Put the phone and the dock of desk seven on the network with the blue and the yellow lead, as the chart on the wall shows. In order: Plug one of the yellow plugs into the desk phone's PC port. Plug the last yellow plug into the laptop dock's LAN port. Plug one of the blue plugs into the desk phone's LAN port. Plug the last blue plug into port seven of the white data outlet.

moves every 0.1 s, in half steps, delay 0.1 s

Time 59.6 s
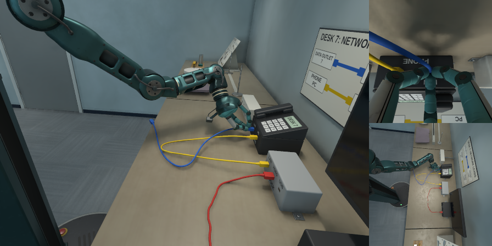C527 R564597435573568493543463583002t500489652i509505652m494503651e471554423

R496504499
hold
hold
hold
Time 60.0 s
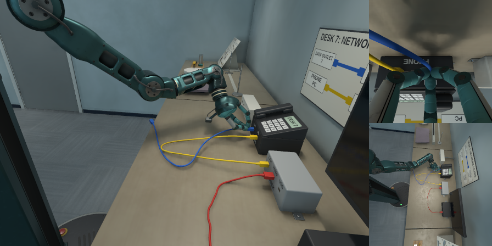C527 R564597435573568493543463583000t500490651i508505652m495503651e471555423

Rt500502499i496498497m503498498
R498504498t500496500i503502499m496503500
Rt500489501i510506501m488507501
Rt500487501i512507501m485509501
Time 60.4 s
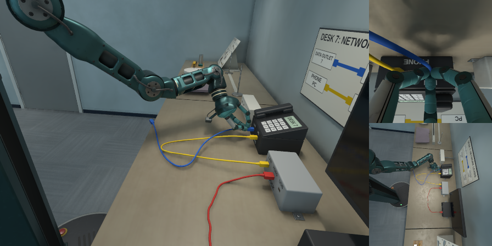C527 R564597435573568493543463583004t500488651i509505651m493504651e471555423

Ri511506501
Ri506503501
Rm498501501
hold
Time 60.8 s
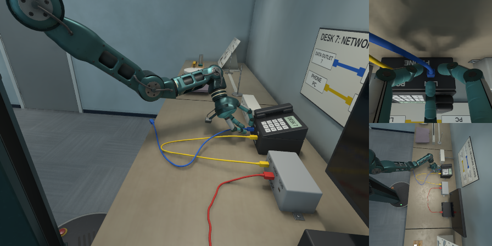C527 R563598435573568493543463583031t500476652i521512653m479512652e471555423

R502500500
hold
R494488501
R477468501
R456458497500492500500
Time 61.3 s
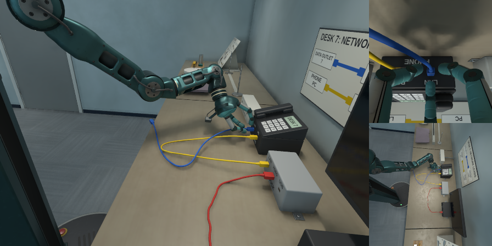C527 R563596435573568493543463583031t500476652i521512653m480512653e471555423

R438462483500480500500
R425474468500470500500
R412486451500460500500
R404494441498452500500
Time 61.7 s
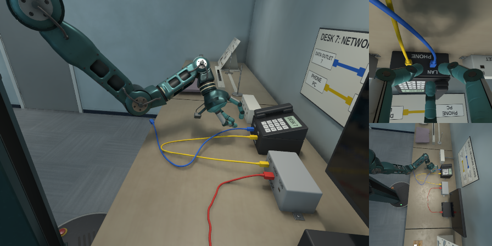C527 R550589431573568505529463588031t500476652i521512653m480512653e460566417

R397498435498446500500
R395498435500444500500
R394498432500442500500
R394498432500442498500
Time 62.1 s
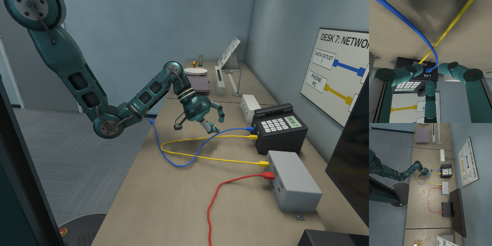C527 R528589419566569531494463593031t500476652i521512653m480512653e440580402

R393498434500442498500
R395500437500444500500
R396502439500448500500
R398506442500456500500
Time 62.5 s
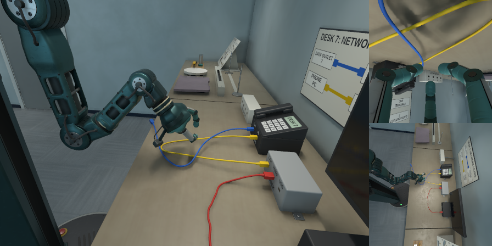C527 R506588405549568555458463583031t500476652i521512653m480512653e421584392

R402512442500464500500
R404514443498468500500
R407516446498472502500
R409518446500476502500
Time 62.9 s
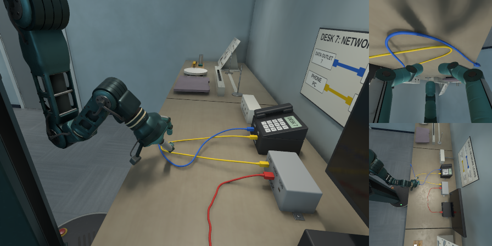C527 R485591394534568565438464570031t500476652i521512653m480512653e409585394

R411520448500480502500
R413520449500480500500
R427516458500482500500
R444512466500486502500
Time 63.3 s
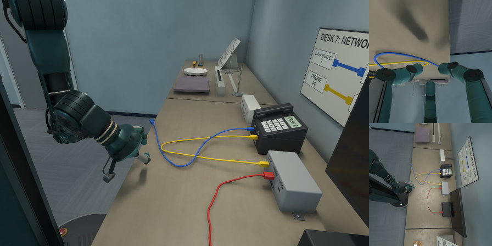C527 R466594383524568569429464560031t500476652i521512653m480512653e408584400

R468508479
hold
hold
hold
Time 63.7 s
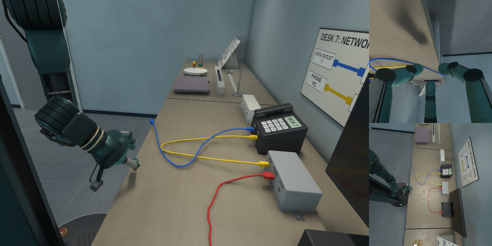C527 R461596380521568570426464557031t500476652i521512653m480512653e409584399

R500496500
R500484500e500484498
R500470500e500468500
R500462500e500458502
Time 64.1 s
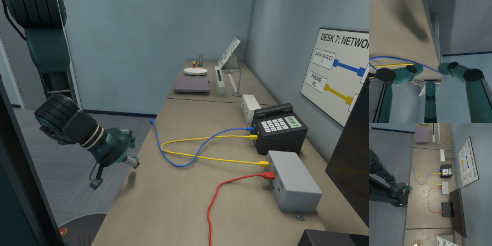C527 R461593380520568570427463557031t500476652i521512653m480512653e410584399

R500468500e500466502
Re500480500
hold
hold
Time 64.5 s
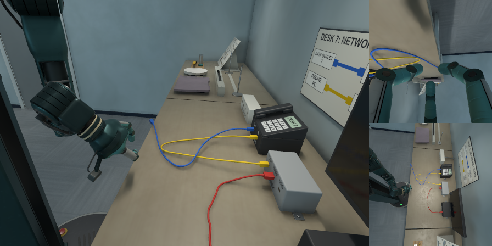C527 R461588380520568570427464557031t500476652i521512653m480512653e410577399

hold
R500498500
hold
B502500505
B505500515
B510500530
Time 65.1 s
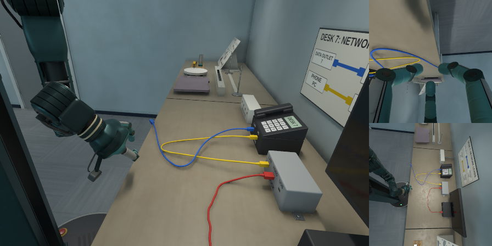C527 R461588380520568570426463557031t500476652i521512653m480512653e410577399

R502500502 B515501543
R503500505500498500500 B519501555
B522501565
B524502573
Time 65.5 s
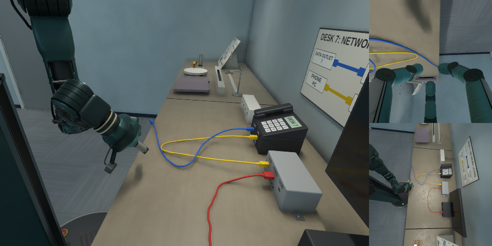C527 R466588390513568572421464549031t500476652i521512653m480512653e413577403

B527502580
B529503584
B530503586
B529503586
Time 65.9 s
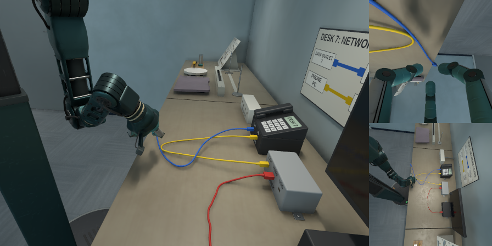C527 R472588410497568573412464531031t500476652i521512653m480512653e417577412

B528503583
B527503579
B526503572
B523502563
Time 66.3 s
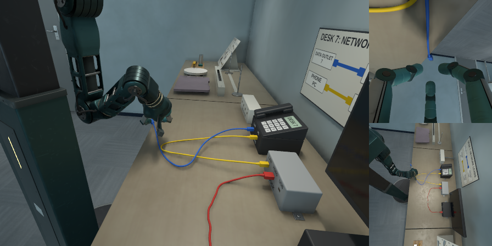C527 R474588434480568570407463509031t500476652i521512653m480512653e420577423

B519502552
B515502541
B511501530
R499500496 B506501517
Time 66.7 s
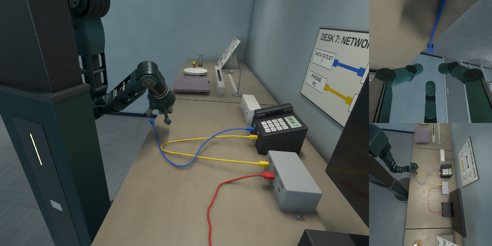C527 R472588450469568566407463495031t500476652i521512653m480512653e420577431

hold
hold
hold
hold
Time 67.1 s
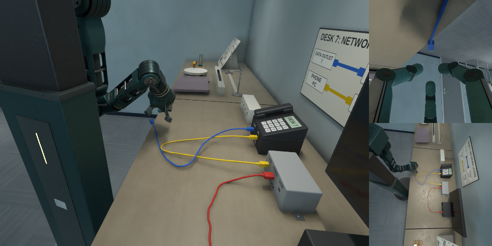C527 R471588452467568565407464492031t500476652i521512653m480512653e420577432

hold
R495518513 B500500500
R489536524
R481550531
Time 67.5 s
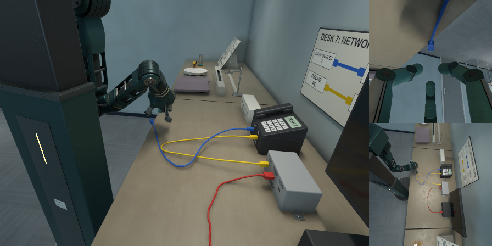C527 R471589453467568565407464492031t500476652i521512653m480512653e419577432

R483554531
R487552524
R493544515
R496536507500502500500
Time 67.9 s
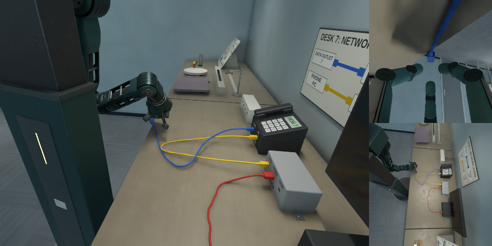C527 R467600459467568565407463491031t500476652i521512653m480512653e409575434

R499528504t500502501i497498500m503498500
R500518502t500504501i495497500m505497500
R500508500t500504501i495497500m505497500
R496508499t500504501i495497500m505497500
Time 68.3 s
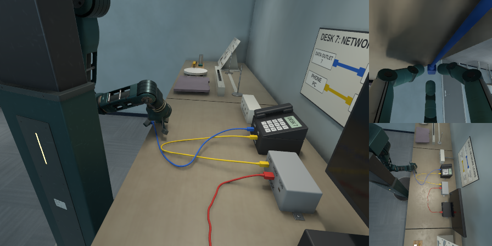C527 R467605460468568566407464492025t500480652i519511653m482510653e407575434

Rt500504501i495497500m505497500
R496506499t500499500i499499499m505497499
R496508501m505497499
Rm505497500
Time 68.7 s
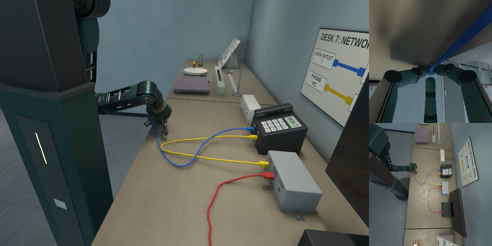C527 R467606460468568566407464492015t500485652i516509654m488507653e406574434

R498508500
Rt500497502m504498500
Rt500497501m502499499
Rt500500501i494496497m505497496
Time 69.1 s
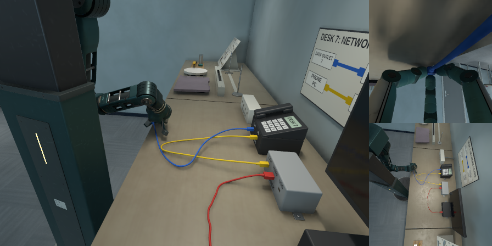C527 R467606460468568566407464492012t500486651i516509653m492505653e406574434

Rt500503499i490494495m509495494
Rt500505498i488493494m511494493
hold
R498502500i490494495
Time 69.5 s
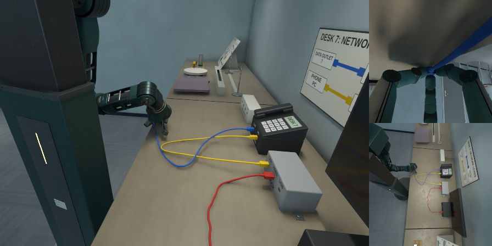C527 R467606460468568566407464492010t500486651i515509652m493504652e406574434

R500480500
R506452501496504501500
R531434507494520501500i492495496m502499499
R556434514492536500500t500504498i494495497m499500501
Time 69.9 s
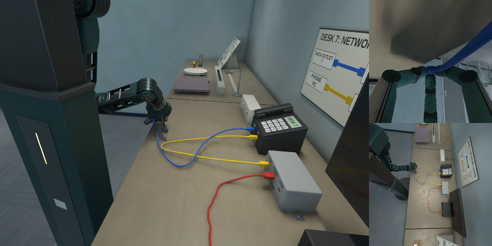C527 R468602460468569566407463493007t500485651i514508652m497502650e407575433

R577446521490550500500i494495497
R587458523485556501500i494495497
R591466523485558501500i494494496
R591468523485560501500t500505498i494494496m500499500
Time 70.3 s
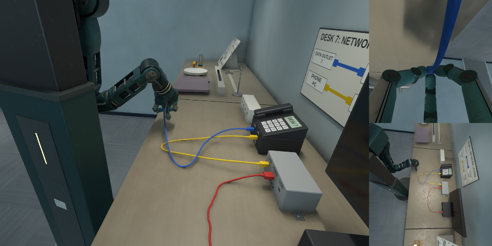C527 R482591464489574567410464526008t500485651i515508652m496502650e417577429

R591468523487560501500i494494497
R591470523488560499500i494493496m500499500
R589476523488558499500t500506497i493492496m501498500
R585482522490556498500i494493496m499499500
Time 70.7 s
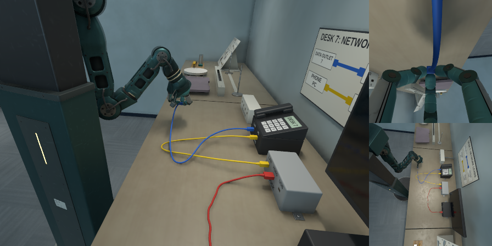C527 R502585469515580558429467563008t500485651i514508652m496502650e434577431

R581488521493554496500i495493496m499499500
R577492521495554495500i495493496m499499500
R574498518499552494500i495493496m499499500
R572504517502550492500i495492496m499499500
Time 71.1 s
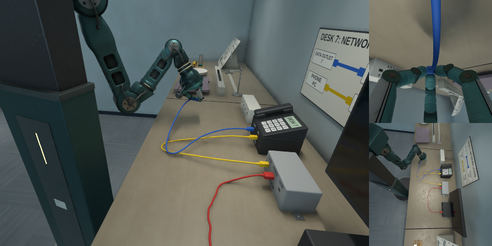C527 R520582473537582544459473587008t500485651i514508652m496503651e448574440

R568510516502548490500i495492496m499499500
R566512516504546491500i495493497m500499500
R564514516504546489500i495493497m500499500
R564514516504546489500i495492496m500498500
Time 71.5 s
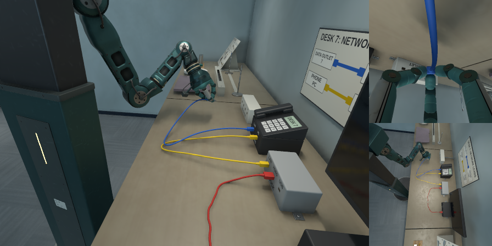C527 R535583476555579529489472596008t500485651i514508652m495503651e455571447

R564514516504546489500t500507497i493491496m501498500
R566512516504546489500t500508496i492490495m501497499
R566514518504546491500i492490495m501497499
R564512518504544491500t501509495i492490494m501497499
